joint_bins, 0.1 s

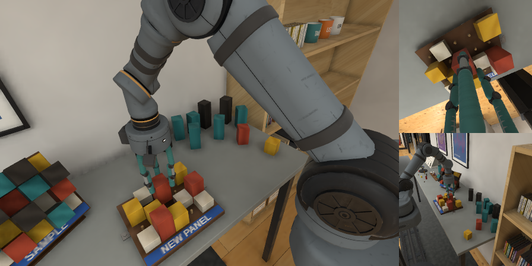R joints -70 56 39 99 -13 49 -12, 492 245 107, 0 0 -100, 24 -97 0, 51. Torso joints 832. Base. Camera 89 398 557, 65 -49 -57, -63 -77 -5

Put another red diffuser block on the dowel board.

127 129 130 129 129 125 129 64 128 128 128 128
